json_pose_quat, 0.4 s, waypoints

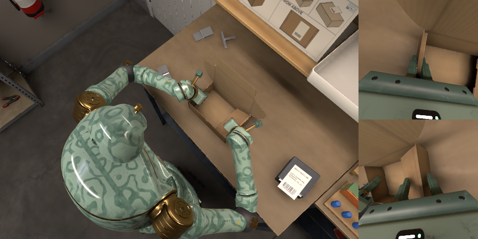R 491 -97 65, 36 39 -84, 8 -92 -39, 45. L 500 124 45, 53 2 -85, 2 -100 0, 9. Base. Camera 159 -331 1225, 14 34 -93, 77 -63 -12
{"right": {"position": [0.491, -0.097, 0.065], "rotation": [0.205, -0.960, -0.001, -0.189], "gripper": 0.045}, "left": {"position": [0.500, 0.124, 0.045], "rotation": [0.005, -0.961, -0.010, -0.276], "gripper": 0.009}, "base": [0.000, 0.000, 0.000]}

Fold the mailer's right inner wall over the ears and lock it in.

{"right": {"position": [0.498, -0.095, 0.049], "rotation": [0.041, -0.966, -0.001, -0.254], "gripper": 0.034}, "left": {"position": [0.500, 0.122, 0.045], "rotation": [-0.004, -0.962, -0.004, -0.274], "gripper": 0.006}}
